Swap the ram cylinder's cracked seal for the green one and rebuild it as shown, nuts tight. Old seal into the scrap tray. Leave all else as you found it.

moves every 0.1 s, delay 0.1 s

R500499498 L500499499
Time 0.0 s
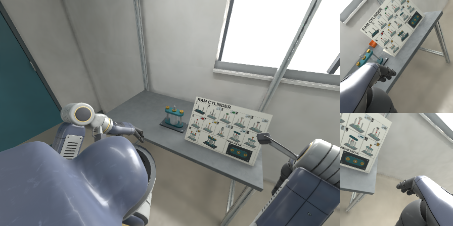C535 R589601302500600500580500560096t515488623i521606624m504606625r487607622l472604602e524603255 L458607342500600500420500440096t515512623i521394624m504394625r487393622l472396602e416605274 E553535

R500499499
R501496501502500499500
R503491503504500499500e506501501
R505484505506499498500e513501503
R507479507508499497500e517501503
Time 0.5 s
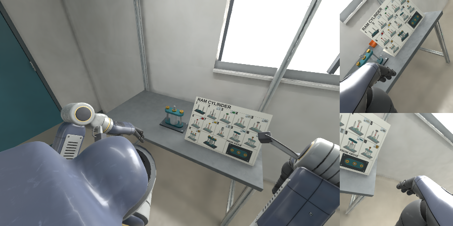C535 R590599304501600503580498560096t515488623i521606624m504606625r487607622l472604602e526603255 L458607342500600500420500440096t515512623i521394624m504394625r487393622l472396602e416605274 E553535

R508474508510499497500e520501503 L500499498
R508470509511498496500e524501503
R507466510512497495500e528501503
R506464510513496494500e532501501
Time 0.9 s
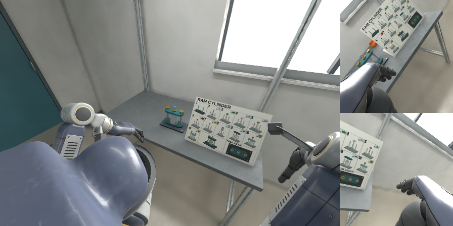C535 R593588308506598516578485560096t515488623i521606624m504606625r487607622l472604602e534604256 L458607342500600500420500440096t515512623i521394624m504394625r487393622l472396602e416605274 E553535

R503465510512494494500e535501499
R500467509511493493500e538501497
R497471508509492493500e540501494
R493477507507491494500e541500491
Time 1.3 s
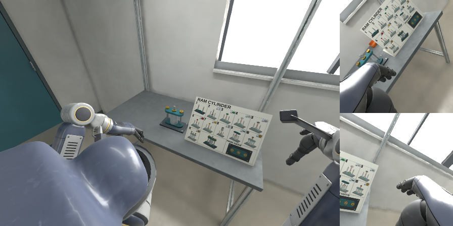C535 R595572314514593534571467562096t515488623i521606624m504606625r487607622l472604602e550604256 L458607342500600500420500440096t515512623i521394624m504394625r487393622l472396602e416605274 E553535

R490485505504490494500e542500488
R489495504501490495500e542500485
R488504502498490496500e541499482
R487513499495490497500e539499479
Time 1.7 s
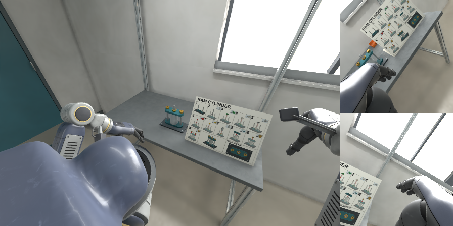C535 R591566318517590541558457569096t515488623i521606624m504606625r487607622l472604602e568603251 L458607342500600500420500440096t515512623i521394624m504394625r487393622l472396602e416605274 E553535

R488522497493490499500e536499476
R490529494491491501500e534498475
R492534490489492502500e531498474
R493537487488494503500e527498474
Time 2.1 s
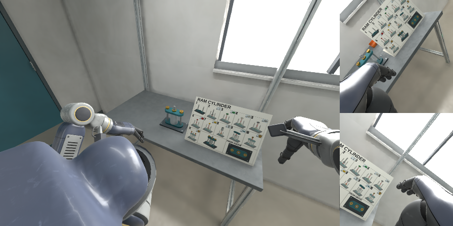C535 R586575317514593533546464581096t515488623i521606624m504606625r487607622l472604602e584603241 L458607342500600500420500440096t515512623i521394624m504394625r487393622l472396602e416605274 E553535

R495538484487495504500e523497475
R496537482487496504500e520498477
R497534482488498505500e516498479
R498530483490499505500e513498481
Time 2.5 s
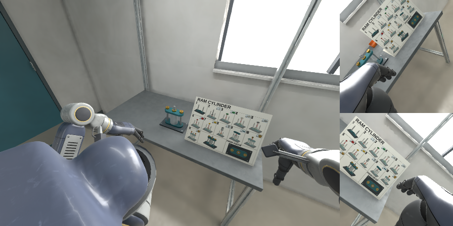C535 R583593310507598516540483590096t515488623i521606624m504606625r487607622l472604602e595602230 L458607342500600500420500440096t515512623i521394624m504394625r487393622l472396602e416605274 E553535

R498525484491499504500e511498484
R499519486493499503500e508498488
R499512490495500502500e505499492
R499506494e502499497
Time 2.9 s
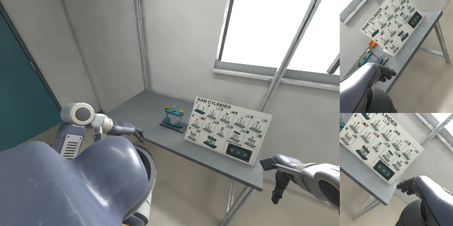C535 R582604303501600502540498592096t515488623i521606624m504606625r487607622l472604602e599601223 L458607342500600500420500440096t515512623i521394624m504394625r487393622l472396602e416605274 E553535

hold
hold
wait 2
R500499498
R500499497
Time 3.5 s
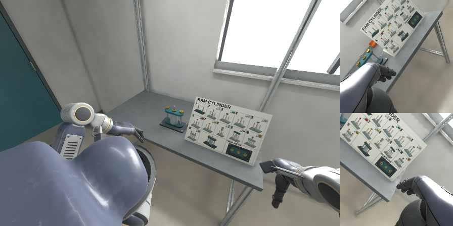C535 R582606302500600500540500592096t515488623i521606624m504606625r487607622l472604602e600601222 L458607342500600500420500440096t515512623i521394624m504394625r487393622l472396602e416605274 E553535

hold
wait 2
L500500498
L499502497
L499505496498499499500
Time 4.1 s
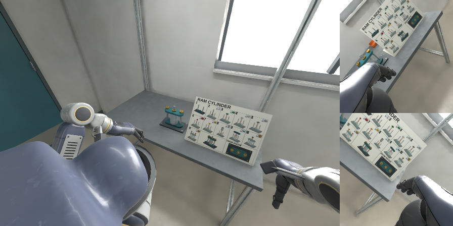C535 R582606302500600500540500592096t515488623i521606624m504606625r487607622l472604602e600601221 L458607342500600500420500440096t515512623i521394624m504394625r487393622l472396602e416605274 E553535

L499509494496499499500
L499513492496499498500e504504491
L500516490495498498500e505506487
L501518488494498497500e507507487
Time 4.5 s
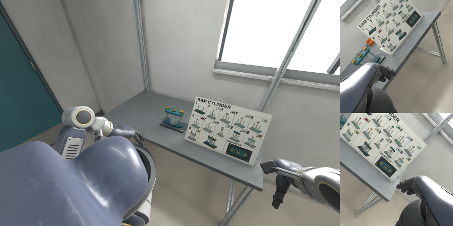C535 R582606302500600500540500592096t515488623i521606624m504606625r487607622l472604602e600601221 L458611340502600495420498439096t515512623i521394624m504394625r487393622l472396602e418606271 E553535

L503520485493498496500e509509486
L504523483492498496500e511510484
L506525482491498495500e513510483
L509526481491499494500e515511483
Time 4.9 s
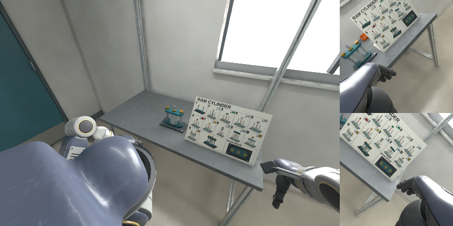C535 R582606302500600500540500592096t515488623i521606624m504606625r487607622l472604602e600601222 L459620334508598484422496437096t515512623i521394624m504394625r487393622l472396602e422610265 E553535

L512527479491499494500e517512483
L515526478490499493500e519513482
L520525478491500492500e521513483
L524524478492500491500
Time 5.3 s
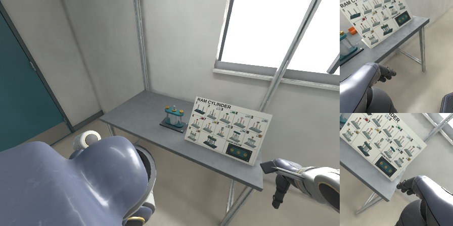C535 R582606302500600500540500592096t515488623i521606624m504606625r487607622l472604602e600601222 L466634323519593468423494437096t515512623i521394624m504394625r487393622l472396602e432617255 E553535

L528521479492501490500
L532518481493502490500e528514489
L535515483494502489500e531516491
L538511486495503488500e532515494
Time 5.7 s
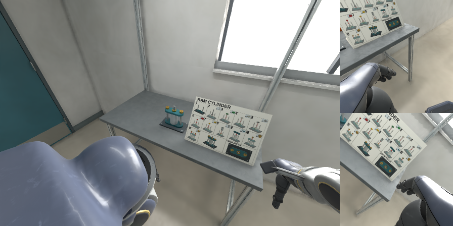C535 R582606302500600500540500592096t515488623i521606624m504606625r487607622l472604602e600601222 L478642315530586459421498438096t515512623i521394624m504394625r487393622l472396602e441622250 E553535

L541507490497504488500e532514498
R499499499 L542503493499504489500e532514501
L541499497501505489500e532514504
L540495501503506490500e531513509
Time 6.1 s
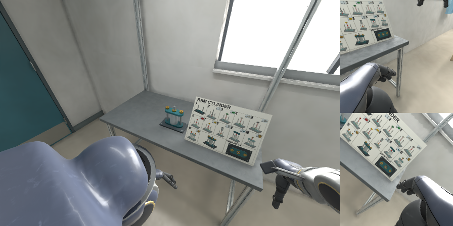C535 R582606302500600500540500592096t515488623i521606624m504606625r487607622l472604602e600601222 L496646311542577452419509443096t515512623i521394624m504394625r487393622l472396602e455629248 E553535

L539492504505506490500e530512512
L537489507506506491500e528511515
L534486510507506493500e526510519
L530484512509507494500e522509522
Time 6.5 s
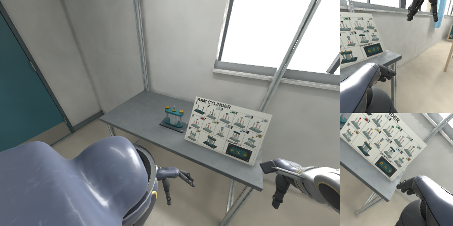C535 R582606302500600500540500592096t515488623i521606624m504606625r487607622l472604602e600601222 L516642313549573453416526453096t515512623i521394624m504394625r487393622l472396602e471635256 E553535

L526484513511507495500e519508524
L523484514511506497500e515507526
L519484515512506499500e511505527
L514485515513506501500
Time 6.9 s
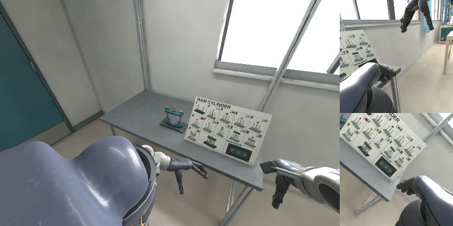C535 R582606302500600500540500592096t515488623i521606624m504606625r487607622l472604602e600601222 L527635320549578460413537467096t515512623i521394624m504394625r487393622l472396602e477638267 E553535

L510487515512506502500
L507489514512506504500e501502529
L504492514512506505500e496500528
L500494514512505506500e493499526
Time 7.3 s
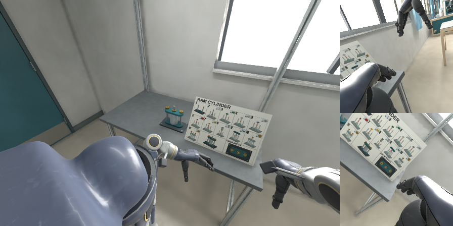C535 R582606302500600500540500592096t515488623i521606624m504606625r487607622l472604602e600601222 L531630327541586471409538483096t515512623i521394624m504394625r487393622l472396602e478639280 E553535

L498495512511505507500e492498525
L495497512510504508500e490497523
L493500511509503509500e487496521
L492501509508503509500e486496519
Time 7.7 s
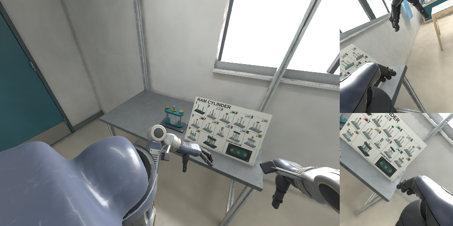C535 R582606302500600500540500592096t515488623i521606624m504606625r487607622l472604602e600601221 L530629333531593482405530494096t515512623i521394624m504394625r487393622l472396602e475638287 E553535

L491502508508503509500e486496517
L490503508507503509500e486495515
L489504507506503508500e487495513
L489504505505502508500e487495510
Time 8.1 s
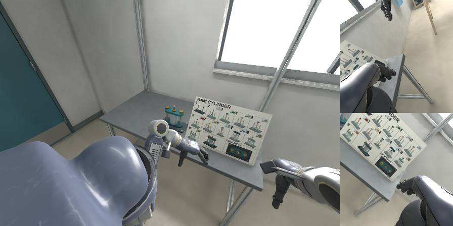C535 R582606302500600500540500592096t515488623i521606624m504606625r487607622l472604602e600601221 L525631338515599493401515502096t515512623i521394624m504394625r487393622l472396602e467636296 E553535

L490504504504501507500e488495509
L491503503503501506500e489495508
L492503502502502505500e491496507
L493502502502501504500e493496505
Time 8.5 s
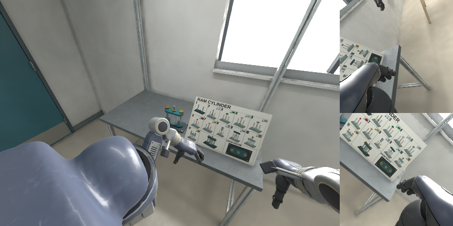C535 R582606302500600500540500592096t515488623i521606624m504606625r487607622l472604602e600601221 L521632340506600498400506504096t515512623i521394624m504394625r487393622l472396602e463634298 E553535

L494502501502500503500e495497503
L496501500501500502500
hold
hold
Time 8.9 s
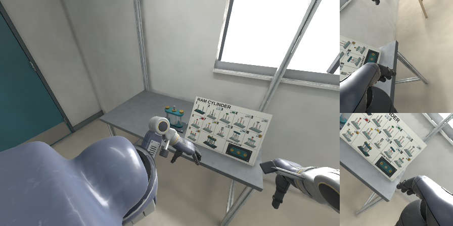C535 R582606302500600500540500592096t515488623i521606624m504606625r487607622l472604602e600601221 L518634342501600500400501506096t515512623i521394624m504394625r487393622l472396602e461633300 E553535

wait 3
L499498498
hold
L500499498
hold
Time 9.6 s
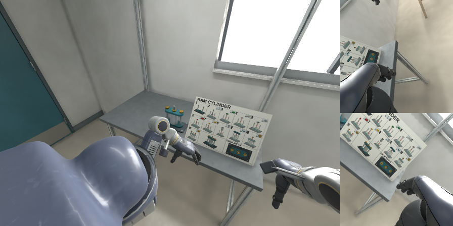C535 R582606302500600500540500592096t515488623i521606624m504606625r487607622l472604602e600601221 L518633341500600500400500506096t515512623i521394624m504394625r487393622l472396602e461633300 E553535

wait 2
B502504502
B506510505
B510517509
B513524513
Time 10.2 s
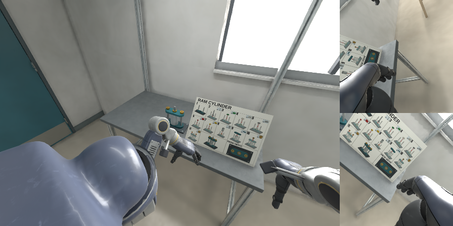C535 R582606302500600500540499592096t515488623i521606624m504606625r487607622l472604602e600601223 L518633342500600500400500506096t515512623i521394624m504394625r487393622l472396602e461633301 E553535

B517531517
B521537520
B524542523
B526547525
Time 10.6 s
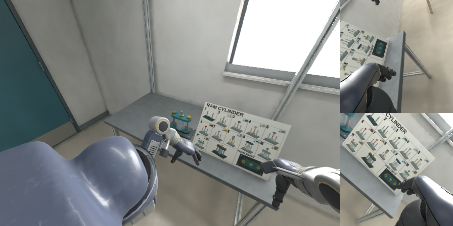C535 R582606302500600500540500592096t515488623i521606624m504606625r487607622l472604602e599601226 L518633342500600500400500506096t515512623i521394624m504394625r487393622l472396602e460633303 E553535

B528552528
B529556530
B531558531
B532560532
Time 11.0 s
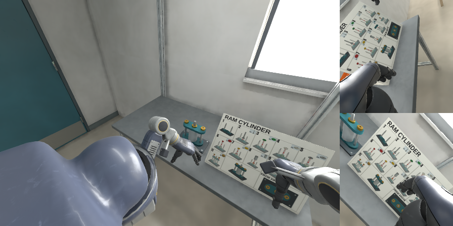C535 R582606302500600500540500592096t515488623i521606624m504606625r487607622l472604602e599601222 L518633341500600500400500506096t515512623i521394624m504394625r487393622l472396602e461633300 E553535

B533561533
B533561533
B533561533
B532560532
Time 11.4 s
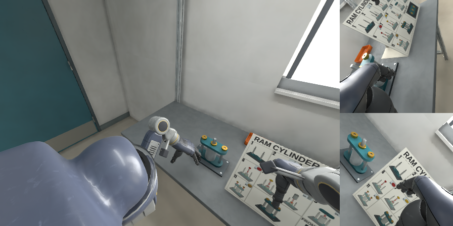C535 R582606302500600500540500592096t515488623i521606624m504606625r487607622l472604602e600601221 L518633341500600500400500506096t515512623i521394624m504394625r487393622l472396602e461633299 E553535

B531557530
B529553529
B527549527
B525545524
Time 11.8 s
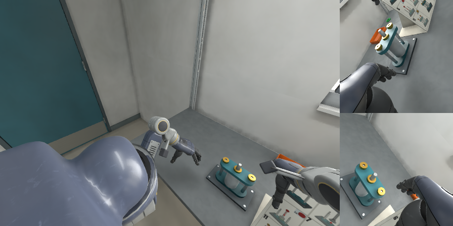C536 R582606301500600500540500592096t515488623i521606624m504606625r487607622l472604602e600601221 L518634341501600499400501506096t515512623i521394624m504394625r487393622l472396602e461633299 E553535

B522540521
B519534519
B515528515
B512521511
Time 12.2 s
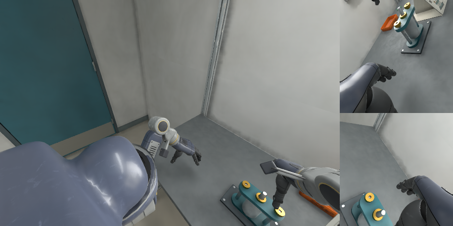C536 R582606301500600500540500592096t515488623i521606624m504606625r487607622l472604602e600601220 L518634341500600499400501506096t515512623i521394624m504394625r487393622l472396602e461633298 E553535

B508514508
B504507504
hold
hold
